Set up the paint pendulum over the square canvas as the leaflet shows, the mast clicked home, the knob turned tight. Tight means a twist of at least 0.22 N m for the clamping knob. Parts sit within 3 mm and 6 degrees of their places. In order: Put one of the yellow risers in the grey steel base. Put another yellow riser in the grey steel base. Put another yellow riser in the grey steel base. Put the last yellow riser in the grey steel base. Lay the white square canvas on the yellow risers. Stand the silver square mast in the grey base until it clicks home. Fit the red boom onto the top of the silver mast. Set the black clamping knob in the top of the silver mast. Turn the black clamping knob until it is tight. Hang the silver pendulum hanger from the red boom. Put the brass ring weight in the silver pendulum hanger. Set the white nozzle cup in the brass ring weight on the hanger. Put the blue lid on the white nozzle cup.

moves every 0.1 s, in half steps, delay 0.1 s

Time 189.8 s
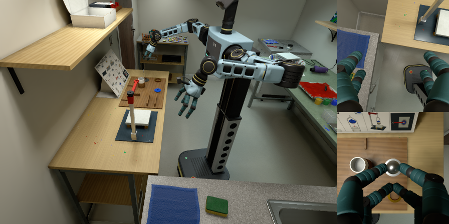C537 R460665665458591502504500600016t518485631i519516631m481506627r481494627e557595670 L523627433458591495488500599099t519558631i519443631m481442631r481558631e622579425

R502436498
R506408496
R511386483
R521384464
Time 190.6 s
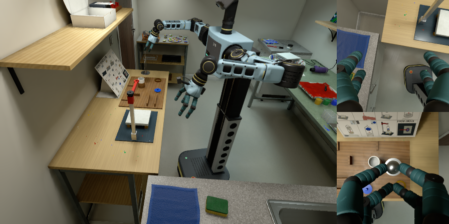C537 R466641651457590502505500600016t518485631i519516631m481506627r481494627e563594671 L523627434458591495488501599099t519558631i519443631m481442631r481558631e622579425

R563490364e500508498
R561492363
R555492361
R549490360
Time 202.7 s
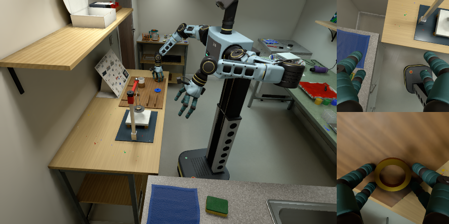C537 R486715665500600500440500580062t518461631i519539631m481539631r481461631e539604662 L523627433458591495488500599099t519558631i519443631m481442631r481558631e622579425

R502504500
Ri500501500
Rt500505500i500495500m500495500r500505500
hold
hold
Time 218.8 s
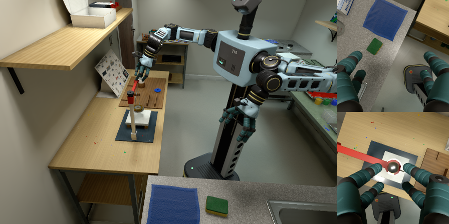C537 R465634515459591488472500596033t519475631i519524631m481524631r481476631e510589594 L573627398461591484463500593099t519558631i519443631m481442631r481558631e670579416

hold
R502508504
hold
Rt500505500i500495500m500495500r500505500
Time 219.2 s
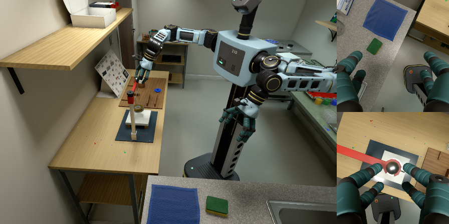C537 R465637515459591488472500596033t519475631i519524631m481524631r481476631e510590595 L573627398461591484463500593099t519558631i519443631m481442631r481558631e670579416

hold
Rt500505500i500495500m500495500r500505500
Rt500505500i500495500m500495500r500505500
Rt500505500i500495500m500495500r500505500
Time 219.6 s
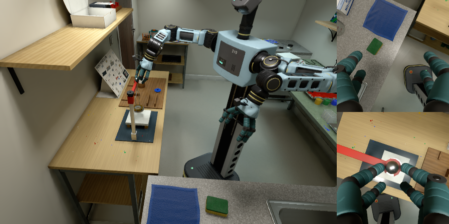C537 R465637515459591488472500596023t519480631i519520631m481520631r481480631e510590595 L573627398461591484463500593099t519558631i519443631m481442631r481558631e670579416

Rt500504499i500495499m500495499r500505499
Rt500506498i500491497m500491497r500509497
Ri500490496
Rt500507498i500489496m500492497r500508497
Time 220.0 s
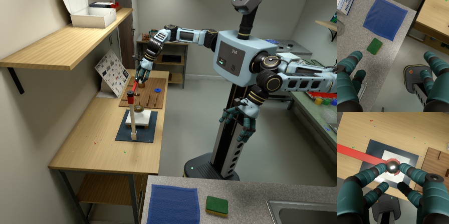C537 R465637515459591488472500596018t519483631i519517631m481513630r481487630e510590595 L573627398461591484463500593099t519558631i519443631m481442631r481558631e670579416

hold
hold
R500498502500498500500r500501500
R500498504500494500500
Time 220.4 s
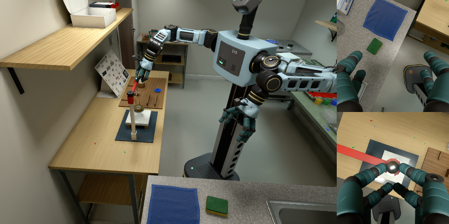C537 R465637515459591488472500596017t519483631i519516631m481507628r481493628e510590595 L573627398461591484463500593099t519558631i519443631m481442631r481558631e670579416

R500498504500490500500
R500498506500486500500
R500498506500486500500
R500498504500488500500
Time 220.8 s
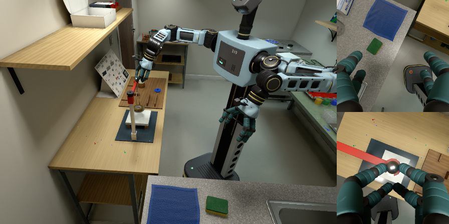C537 R465637515460591486465499594017t519483631i519516631m481507628r481492628e511590596 L573627398461591484463500593099t519558631i519443631m481442631r481558631e670579416

R502498504
hold
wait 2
Rt500503499i500495499
Rt500499500i500499500m500501500
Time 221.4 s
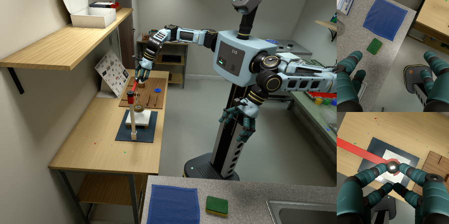C537 R465637515461591485462499593019t519482631i519517631m481508628r481492628e511590597 L573627398461591484463500593099t519558631i519443631m481442631r481558631e670579416

Rt500498500i500502500m500502500r500498500
Rt500496500i500504500m500505501r500495501
Rt500492500i500509500m500512502r500488502
Rt500493500m500513502r500487502
Rt500496500i500505500m500512502r500488502
Ri500501500
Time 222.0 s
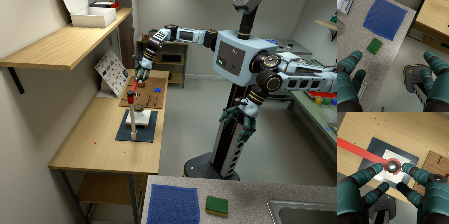C537 R465637515461591485463499593034t519475631i519525631m481518630r481482630e511590597 L573627398461591484463500593099t519558631i519443631m481442631r481558631e670579416

Rm500505501r500495501
hold
R500494502
R500482502
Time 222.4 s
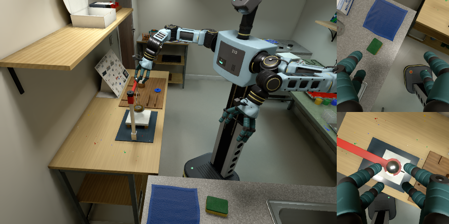C537 R465637515461591485463499593034t519475631i519525631m481524631r481476631e511590597 L573627398461591484463500593099t519558631i519443631m481442631r481558631e670579416

R502456502r500499500
R502426504
R502400502
R502386502e501454488
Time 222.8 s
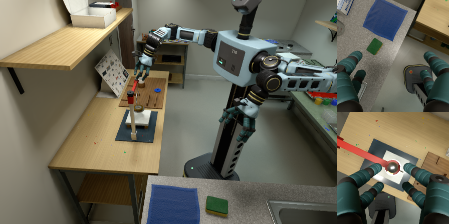C537 R465628515461591485463500593034t519475631i519525631m481524631r481475631e511587596 L573627398461591484463500593099t519558631i519443631m481442631r481558631e670579416

R504394502t500489500i500512500m500512500r500488500
R504416502t500487500i500513500m500514500r500487500
R502446502r500488500
hold
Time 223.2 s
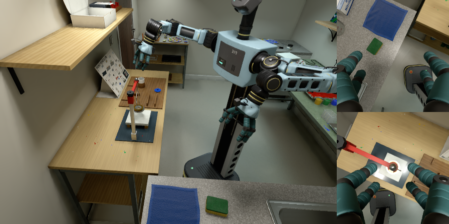C537 R465613515461591485463500593056t519463631i519535631m481535631r481465631e511581594 L573627398461591484463500593099t519558631i519443631m481442631r481558631e670580416

hold
hold
R502498504
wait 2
R493506513498504500500
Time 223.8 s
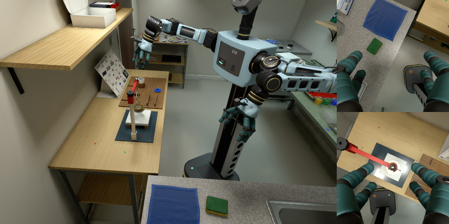C537 R465612515461591485463499593060t519462631i519538631m481538631r481462631e511581594 L573627398461591484463500593099t519558631i519443631m481442631r481558631e670580416

R473522536496512502500
R444548579492524505500
R419578631491536507500e529532580
R403608687489548509500e547540606
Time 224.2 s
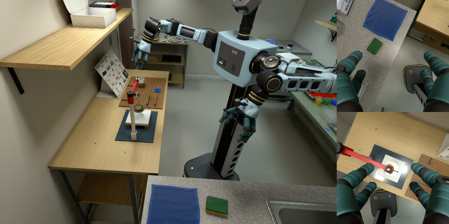C537 R459616522458590486470501595060t519462631i519538631m481538631r481462631e513584601 L573627397461591484463500593099t519558631i519443631m481442631r481558631e670580416

R404630741491558511500
R423648785495562512500
R456654819499564516500
R497648831505560516500
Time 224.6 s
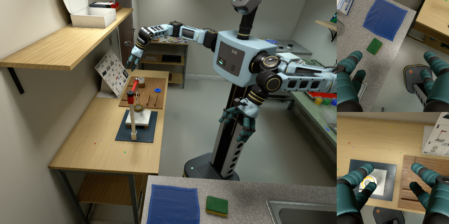C537 R443637559451587495500505600060t519462631i519538631m481538631r481462631e525592621 L572627398461591484463500593099t519558631i519443631m481442631r481558631e671579416

R537632824509554515500
R569608795511546513500
R583584750511538511500e620496564 Le500502498
R580560692511528507500e598496540
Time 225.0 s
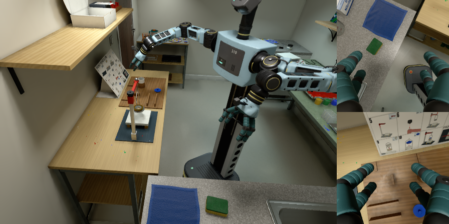C537 R447658610445583514528503596060t519462631i519538631m481538631r481462631e547593637 L573627398461591484463500593099t519558631i519443631m481442631r481558631e670580416

R561538625508520503500
R536520567
hold
R507500507
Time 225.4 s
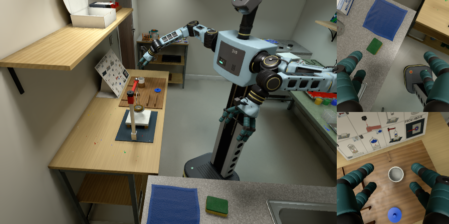C537 R456664631445581523539500592060t519462631i519538631m481538631r481462631e555593640 L573627398461591484463500593099t519558631i519443631m481442631r481558631e670580416

hold
hold
hold
hold
hold
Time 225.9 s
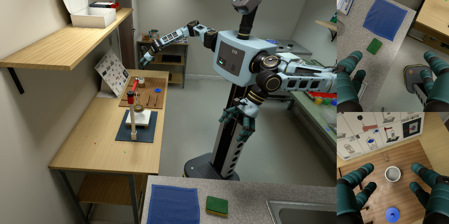C537 R457664632445581523539500592060t519462631i519538631m481538631r481462631e555593640 L573627398461591484463500593099t519558631i519443631m481442631r481558631e670580416

R502498498
R502498496
hold
hold
hold
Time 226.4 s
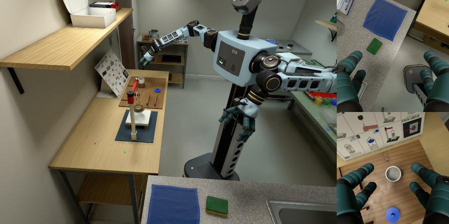C537 R457664631445581523539500592060t519462631i519538631m481538631r481462631e555593640 L573627398461591484463500593099t519558631i519443631m481442631r481558631e670580416

hold
R504512500
R504528500
R504558500
R502584500
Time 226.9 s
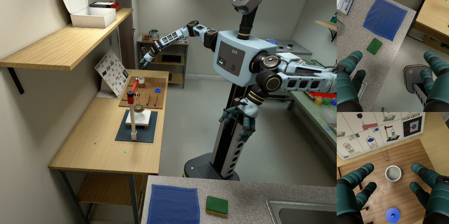C537 R457668631446581523539500592060t519462631i519538631m481538631r481462631e553593640 L573627398461591484463500593099t519558631i519443631m481442631r481558631e670580416

R502602502
R502608500
R504590500
R504564500
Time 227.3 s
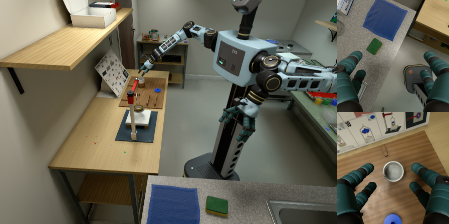C537 R457685631446581523539500592060t519462631i519538631m481538631r481462631e546595636 L572627398461591484463500593099t519558631i519443631m481442631r481558631e670580416

R504534500
hold
hold
R502500500
